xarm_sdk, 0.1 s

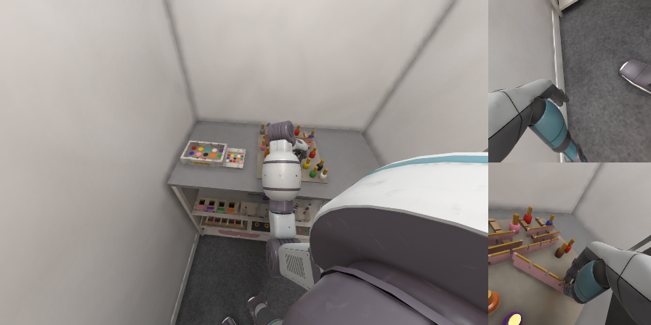R 450 -543 924, 0 0 -100, -23 -97 0, 0, tips 21 48 153, 30 68 155, 6 69 154. L 78 366 272, -48 25 -84, -85 9 51, 119, tips 22 14 152, 30 -130 154, 6 -130 154. Base. Head -32 49. Camera 102 -41 1540, 56 -35 -75, -52 -85 0
right.set_servo_cartesian([450.0, -543.4, 924.3, 179.9, 0.1, -13.4])
right.set_gripper_position(1)
right.move_thumb(21.5, 47.7, 152.8)
right.move_index(30.1, 67.8, 154.6)
right.move_middle(5.7, 68.6, 154.2)
left.set_servo_cartesian([78.0, 365.6, 272.1, 148.8, 9.6, -102.0])
left.set_gripper_position(850)
left.move_thumb(21.5, 13.6, 151.9)
left.move_index(29.9, -129.7, 153.6)
left.move_middle(5.8, -130.2, 154.5)
base.move(0.0, 0.0, 0.0)
head.move(-31.5, 48.6)

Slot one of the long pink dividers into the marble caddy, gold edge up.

right.set_servo_cartesian([450.0, -543.5, 950.9, 179.9, 0.2, -13.4])
right.set_gripper_position(0)
right.move_thumb(21.7, 53.8, 151.2)
right.move_index(29.8, 64.0, 153.6)
right.move_middle(5.8, 66.9, 153.6)
left.set_servo_cartesian([77.9, 365.6, 272.0, 148.8, 9.6, -102.0])
left.move_index(29.9, -129.6, 153.6)
left.move_middle(5.8, -130.1, 154.5)
base.move(-0.1, -0.1, 0.0)
